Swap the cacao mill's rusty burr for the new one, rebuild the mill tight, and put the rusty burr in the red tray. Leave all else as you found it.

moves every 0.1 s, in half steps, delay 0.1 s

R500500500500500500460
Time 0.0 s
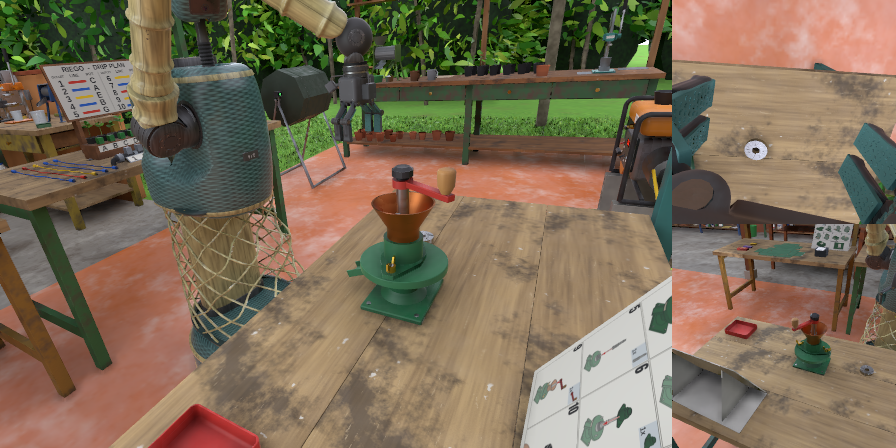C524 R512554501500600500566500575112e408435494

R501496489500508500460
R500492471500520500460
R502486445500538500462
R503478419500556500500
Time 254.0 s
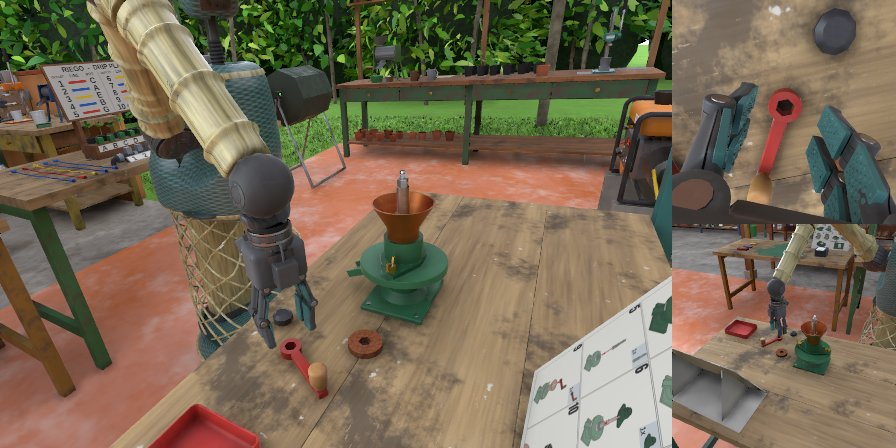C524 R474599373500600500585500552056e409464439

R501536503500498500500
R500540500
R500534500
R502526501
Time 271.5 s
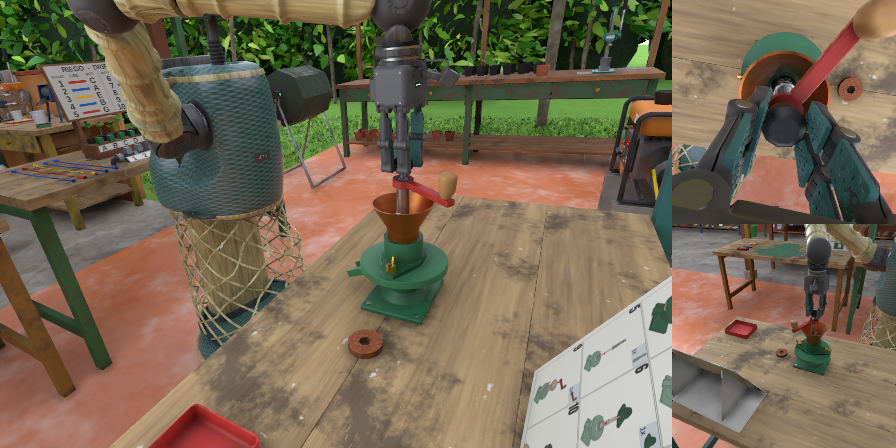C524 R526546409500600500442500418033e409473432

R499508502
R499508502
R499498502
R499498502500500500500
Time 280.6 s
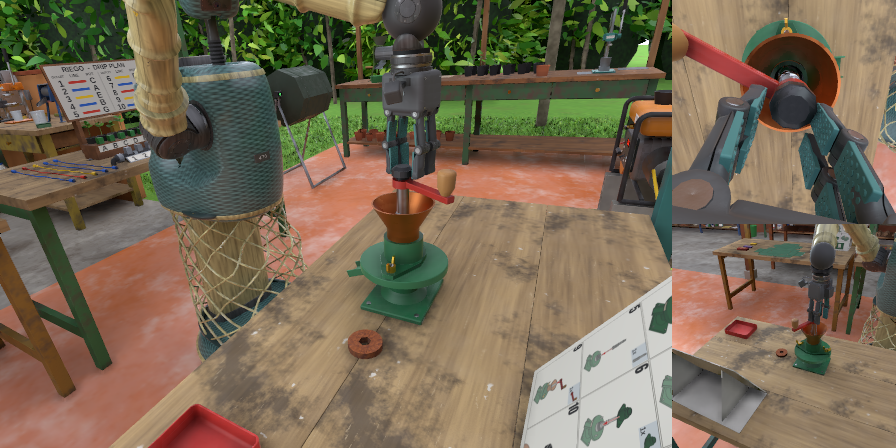C524 R530549412499600500432499573042e422458451

R468498484
R475498488
R488498497
hold
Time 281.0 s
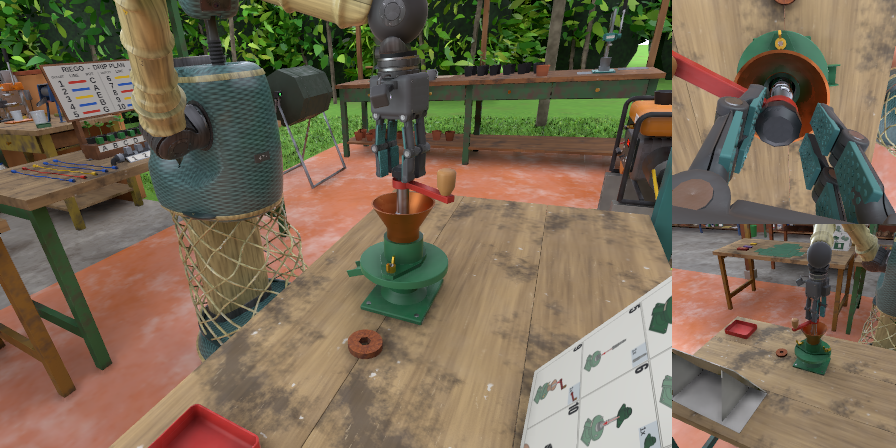C524 R526549410501600500432501573043e417456450

hold
R503496499502492501500
R506496492502484501460
R507498495500488500460
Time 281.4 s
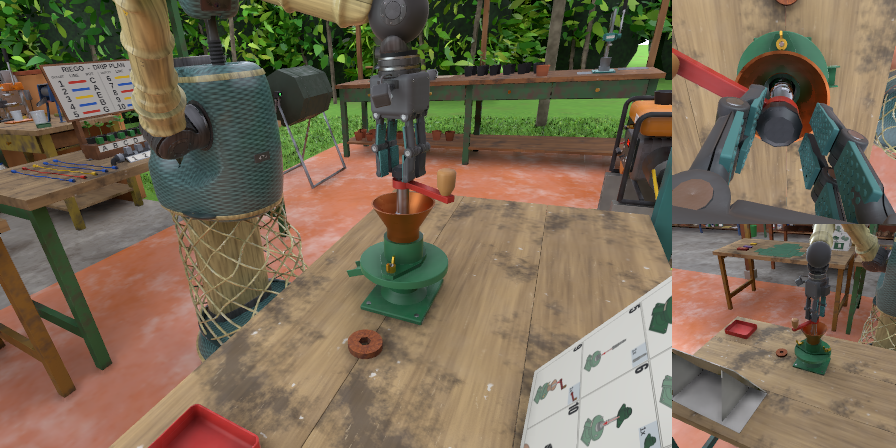C524 R526548409500600500429500570042e417457449

R504502497500496500460
hold
R501502498500508500500
R503502499500550500500e512488517
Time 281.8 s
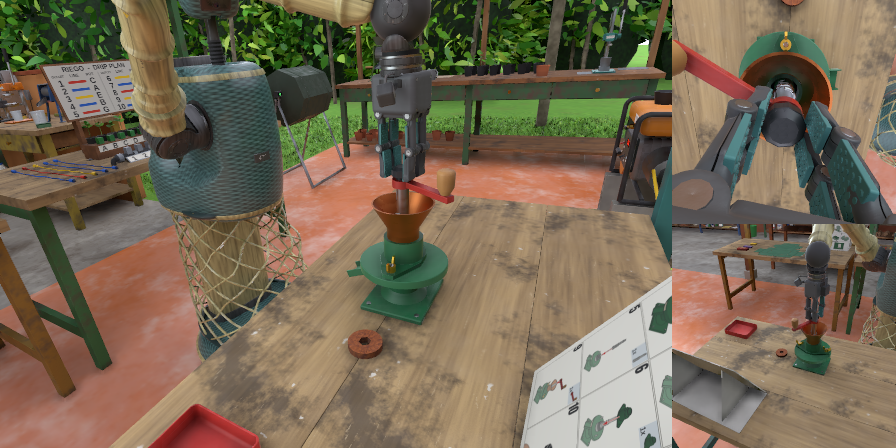C524 R526548409500600501427500568033e417458448

R503504499500594500500
R503504499499614502500
R501504498499618502500
R501504498499618502500
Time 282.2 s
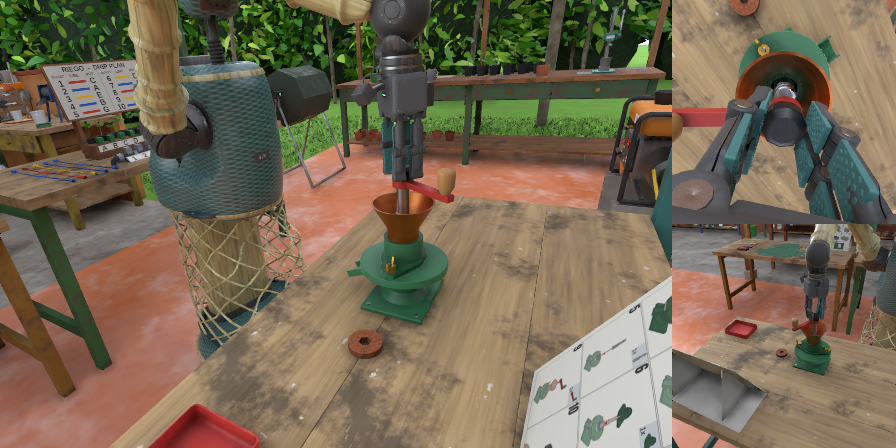C524 R526548409500600500487500599033e422454456

R501504498499618502500e541482557
R501504498500616500500
R501506498500616500500
R501506498500618500500
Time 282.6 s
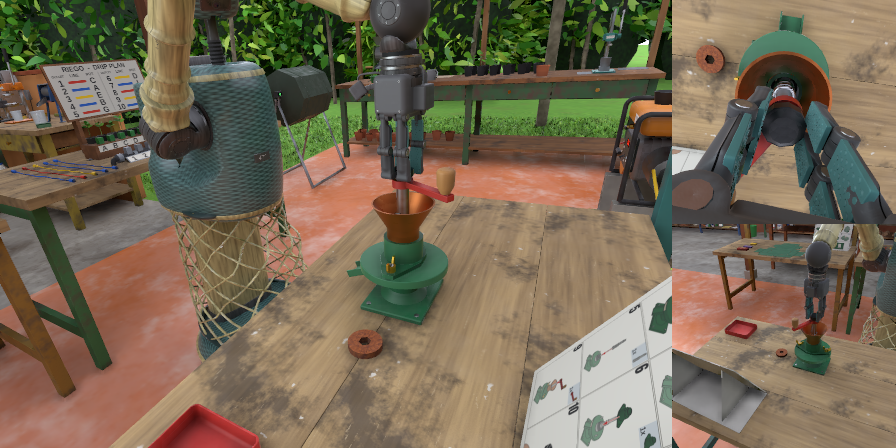C524 R526548409500600500569500573033e430449468

R501506498500618500500
R501506498500618500500
R501506498499620502500
R499506497499620502500
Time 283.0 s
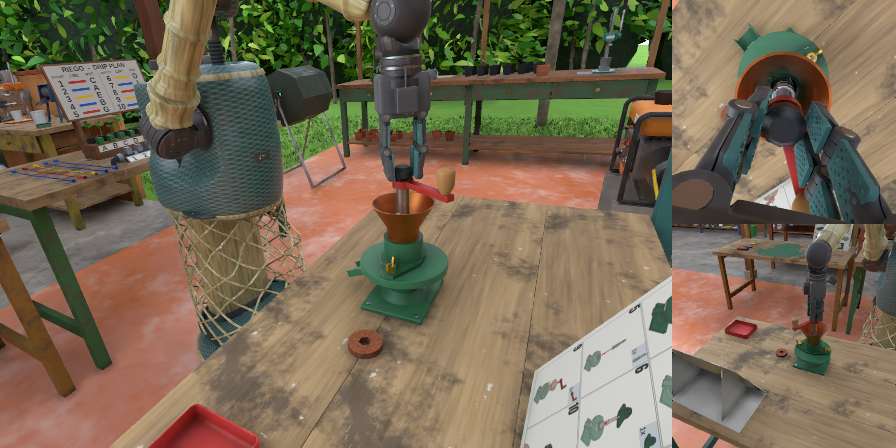C524 R527548409501600500600500493033e441447482

R501506498500612500500
R501506498500572500500
R501506498499534502500
hold
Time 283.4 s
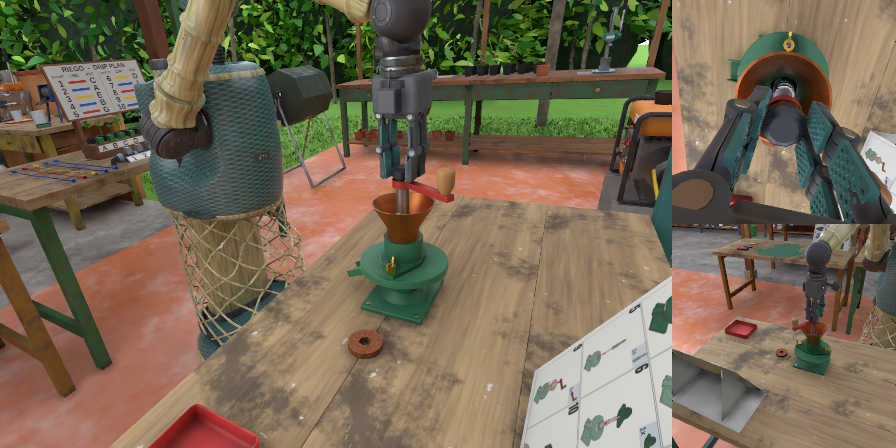C524 R527548409500600500579500438034e450449492

hold
R500500500500500500500
hold
hold
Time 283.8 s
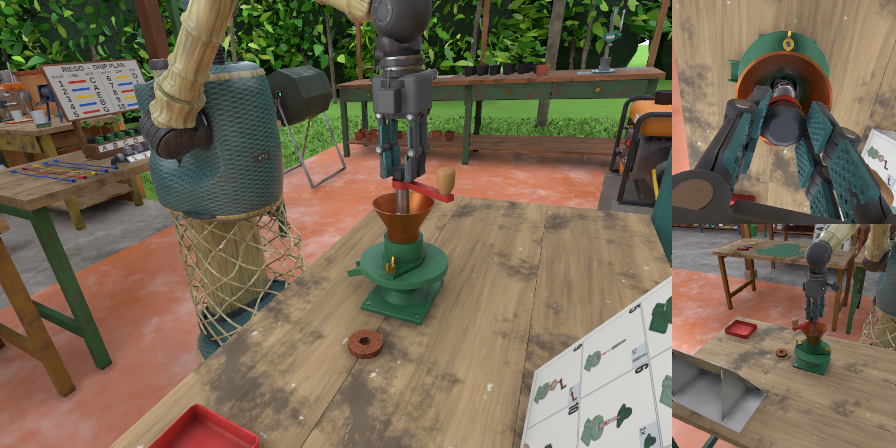C524 R527548409500600500579500438034e450449493

hold
R500500500500500500500
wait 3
R500500500500500500515
hold
hold
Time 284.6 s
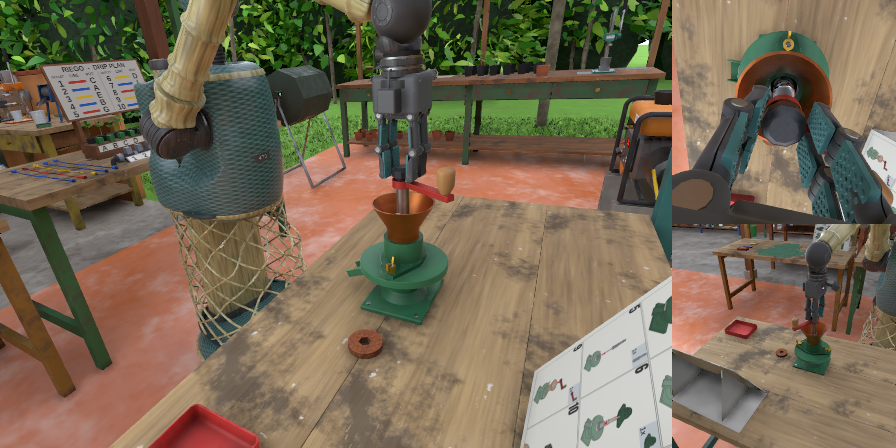C524 R527548409500600500579500438046e450449493

hold
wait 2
R498484499500506500500
R495468493500500500523
R483460474500468500500
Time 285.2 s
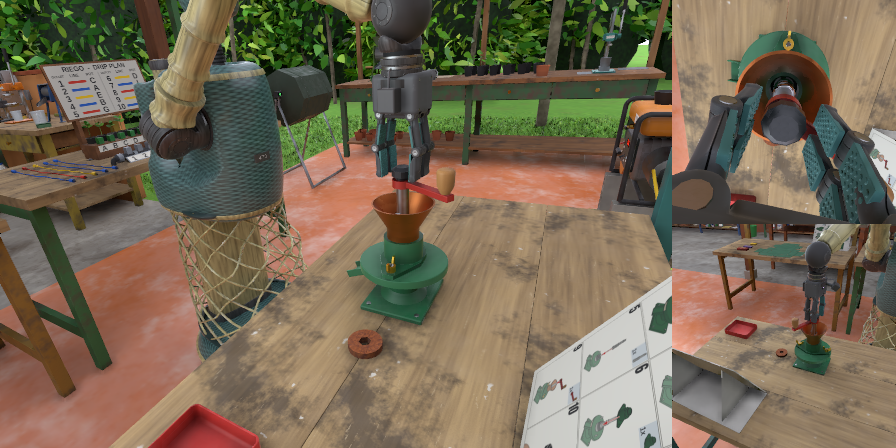C524 R526546408500600500578500437049e449449493

R471462455500436500500
R460476439500414500500
R455494432500402500500
R456522430500398500500
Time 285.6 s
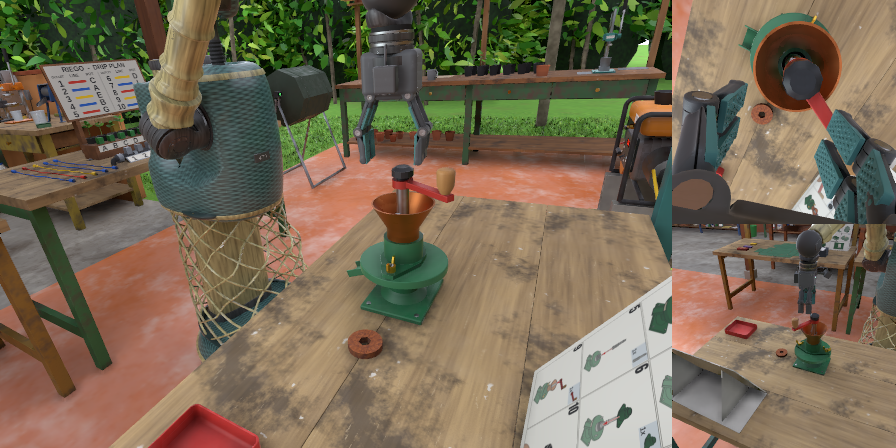C524 R521540399500600500597500475072e441447483

R458550431500400500500
R463582442500414500500
R471604455500432500500
R479614465498448499500
